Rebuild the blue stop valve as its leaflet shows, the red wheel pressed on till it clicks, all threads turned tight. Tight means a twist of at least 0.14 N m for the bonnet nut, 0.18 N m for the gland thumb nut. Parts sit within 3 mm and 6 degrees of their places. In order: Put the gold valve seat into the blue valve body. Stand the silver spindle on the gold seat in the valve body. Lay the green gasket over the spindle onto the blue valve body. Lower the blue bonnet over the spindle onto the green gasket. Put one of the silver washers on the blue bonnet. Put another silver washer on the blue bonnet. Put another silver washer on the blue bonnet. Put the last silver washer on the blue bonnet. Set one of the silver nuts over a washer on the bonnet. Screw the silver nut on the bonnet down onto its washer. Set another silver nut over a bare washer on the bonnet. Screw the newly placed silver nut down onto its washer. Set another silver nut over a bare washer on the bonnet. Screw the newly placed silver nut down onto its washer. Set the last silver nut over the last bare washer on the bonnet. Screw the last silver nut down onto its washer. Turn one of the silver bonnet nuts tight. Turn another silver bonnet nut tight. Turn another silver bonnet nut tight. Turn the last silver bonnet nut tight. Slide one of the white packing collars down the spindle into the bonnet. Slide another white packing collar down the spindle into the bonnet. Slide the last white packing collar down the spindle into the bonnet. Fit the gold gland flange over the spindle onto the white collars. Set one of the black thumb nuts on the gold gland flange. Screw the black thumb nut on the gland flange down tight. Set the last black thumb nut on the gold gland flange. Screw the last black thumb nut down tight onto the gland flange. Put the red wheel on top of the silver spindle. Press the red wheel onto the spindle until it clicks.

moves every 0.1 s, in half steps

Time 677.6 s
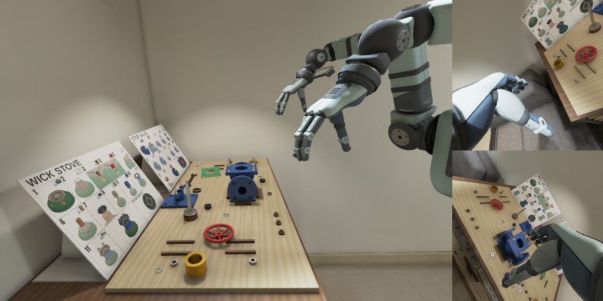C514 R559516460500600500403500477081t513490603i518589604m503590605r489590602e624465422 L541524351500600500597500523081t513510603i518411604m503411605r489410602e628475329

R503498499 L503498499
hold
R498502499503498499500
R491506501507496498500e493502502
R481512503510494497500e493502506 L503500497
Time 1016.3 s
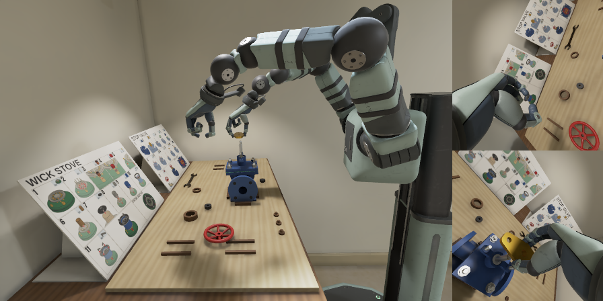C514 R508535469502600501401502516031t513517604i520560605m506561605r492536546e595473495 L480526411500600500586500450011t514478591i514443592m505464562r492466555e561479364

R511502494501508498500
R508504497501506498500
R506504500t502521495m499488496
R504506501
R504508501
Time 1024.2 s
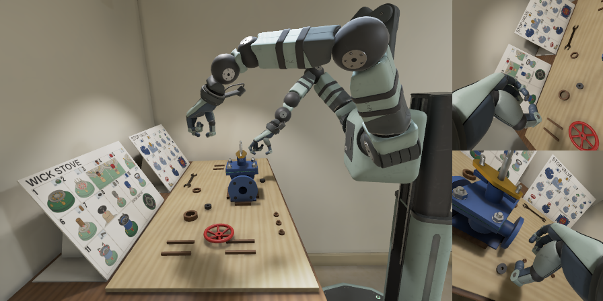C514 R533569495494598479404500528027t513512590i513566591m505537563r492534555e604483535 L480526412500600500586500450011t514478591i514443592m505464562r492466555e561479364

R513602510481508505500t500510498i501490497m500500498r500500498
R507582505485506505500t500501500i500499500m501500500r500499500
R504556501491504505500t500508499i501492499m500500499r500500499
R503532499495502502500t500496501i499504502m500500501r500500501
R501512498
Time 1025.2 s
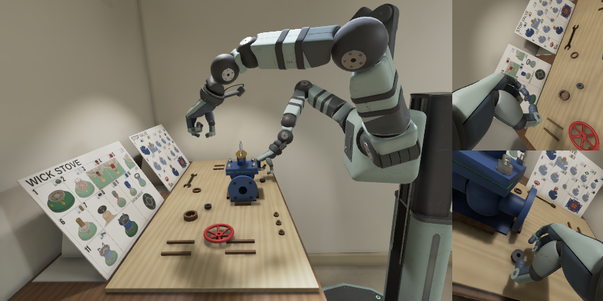C514 R534590496489594467405500532024t513514590i513564592m505537562r492534555e598498544 L480526412500600500586500450011t514478591i514443592m505464562r492466555e561479364

R499526497
R499532497
R500530500
R502524501
R502516501
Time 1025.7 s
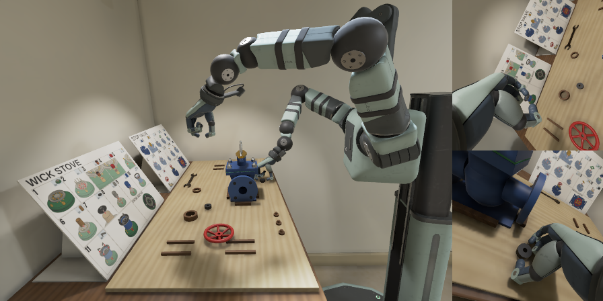C514 R534597496489594468405500532024t513514590i513564592m505537562r492534555e593503544 L480526412500600500586500450011t514478591i514443592m505464562r492466555e561479364

R503508499
hold
hold
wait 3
R501496498
hold
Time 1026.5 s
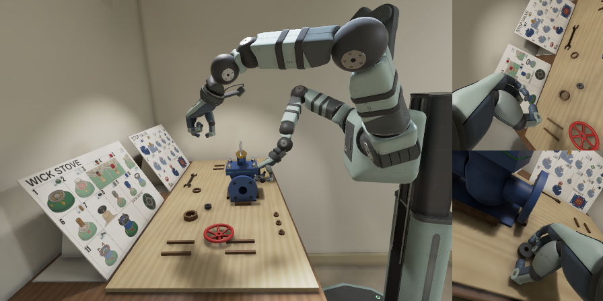C514 R534598496489594468405500532024t513514590i513564592m505537562r492534555e593504544 L480526412500600500586500450011t514478591i514443592m505464562r492466555e561479364

hold
hold
Rt500503500i500496500
Rt501505500i501495500
Ri501495500
Ri501495500
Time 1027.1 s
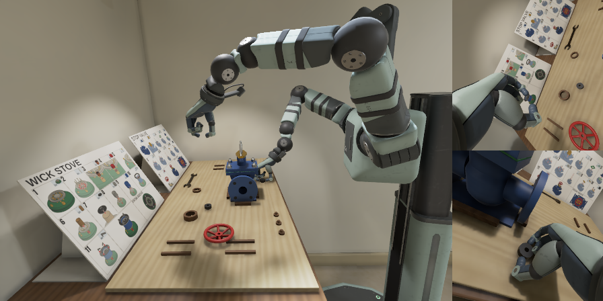C514 R534598496489594468405500532017t514519590i514559592m505537562r492534555e593504544 L480526412500600500586500450011t514478591i514443592m505464562r492466555e561479364

Ri500495500
Rt500502500i500495500
Rt500503500i500495500
Rt500501500i500499500
Rt500501499i501498498m500500499
Rt500504498i501495497m500500497r500500498
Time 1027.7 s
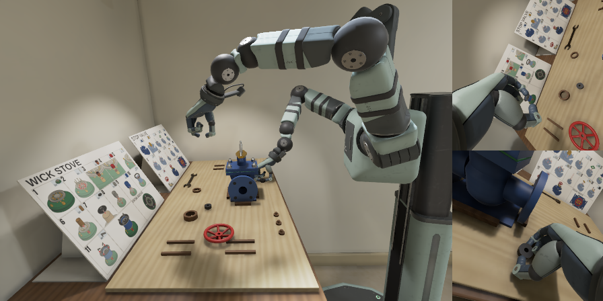C514 R534598496489594468405500532013t514520591i514555592m505537562r492534555e593504544 L480526412500600500586500450011t514478591i514443592m505464562r492466555e561479364

Rt500505498i501494497
Rm500500497r500500497
Rt500506498i501492497m500500497
Rr500500498
Rt500505498m500500497r500500498
Rr500500498
hold
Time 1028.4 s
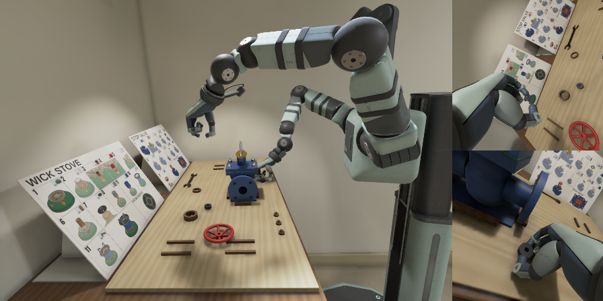C514 R534598496489594468405500532012t514522591i514555592m505537556r492534551e593504544 L480526412500600500586500450011t514478591i514443592m505464562r492466555e561479364

R502490501m500500498r500500498
R502476501
R503462499
R501450498m500501498r500501498
R500446496
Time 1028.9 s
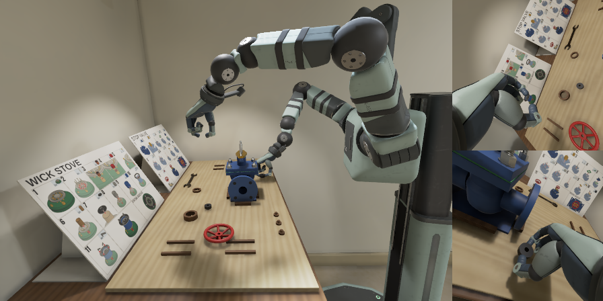C514 R534590496489594467405500532012t514522591i514555592m505537554r492534548e596498543 L480526412500600500586500450011t514478591i514443592m505464562r492466555e561479364

R494446493502498501500
R482440486502490501500e519476495
R468428483500476500500r500501500e523482503
R459414479500462500500
R453400477500454500500
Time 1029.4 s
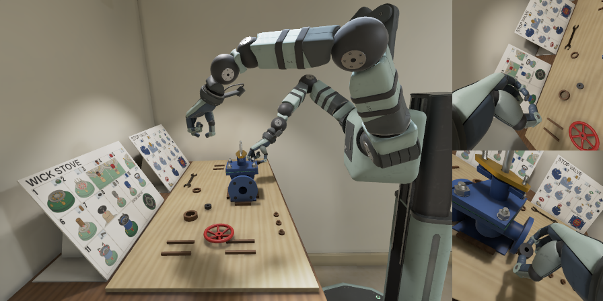C514 R527572492494594467401500516012t514522591i514555592m505538553r492536547e602491541 L480526412500600500586500450011t514478591i514443592m505464562r492466555e561479364

R449396476500452500500
R448396473500450500500
R453404473500450500500
R459420477500452500500
R467450480500460500500
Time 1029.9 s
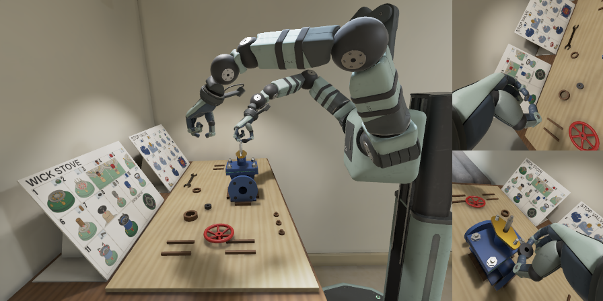C514 R514546485510594468405500470012t514522591i514555592m505538553r492536547e598486534 L480526411500600500586500450011t514478591i514443592m505464562r492466555e561479364

R472490483500474500500
R477514482498486499500
R481522482
R487516484499500502500
hold
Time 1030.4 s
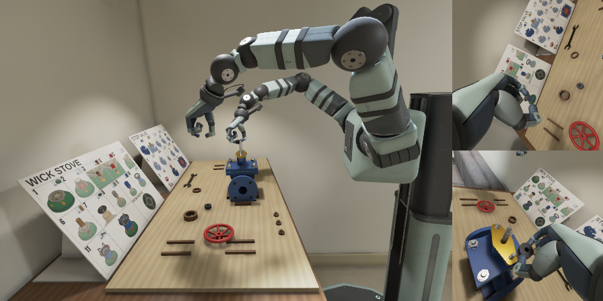C514 R507547480514594469409500458012t514522591i514555592m505538553r492536547e590490529 L479526411500600500586500450011t514478591i514443592m505464562r492466555e561479364

hold
hold
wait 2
R502500501
R504500501
R504500501
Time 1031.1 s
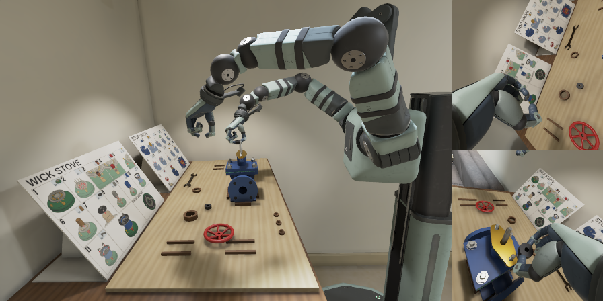C514 R507547480514594469409500458012t514522591i514555592m505538553r492536547e590490529 L479526411500600500586500450011t514478591i514443592m505464562r492466555e561479364

hold
hold
R510502496
R518506492
R518506492
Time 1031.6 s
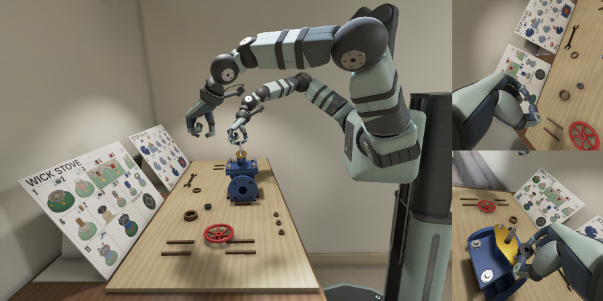C514 R509549479514594469409500458012t514522591i514555592m505538553r492536547e591489530 L480526411500600500586500450011t514478591i514443592m505464562r492466555e561479364

R513504494
R507504498
R504508500
R502510501
R502510501
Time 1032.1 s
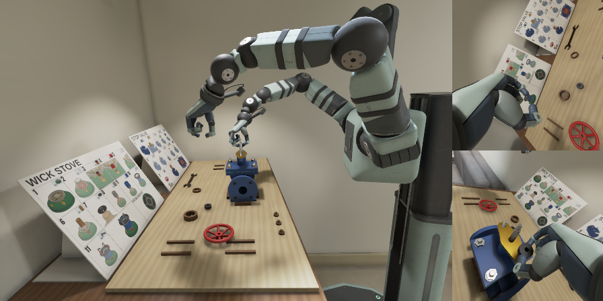C514 R510551479514594469409500458012t514522591i514555592m505538553r492536547e591490530 L480526411500600500586500450011t514478591i514443592m505464562r492466555e561479364

R504512500
R504514500
R502510501
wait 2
Rt500504499i501494498
Rt500501499i500498499
Rt500499500i500501500
R504502501
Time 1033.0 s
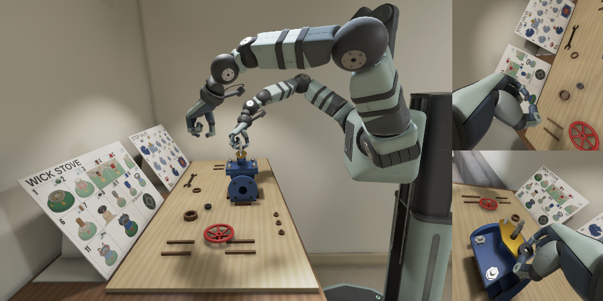C514 R510553479514594469409500458013t515522590i514556592m505538553r492536547e590491531 L480526411500600500586500450011t514478591i514443592m505464562r492466555e561479364

Rt500499500i500501500
Rt500498500i500501500
R503500499t499496500i499503500
Rt499495500i499504500
Rt499498500i499504500m500499502r500499502
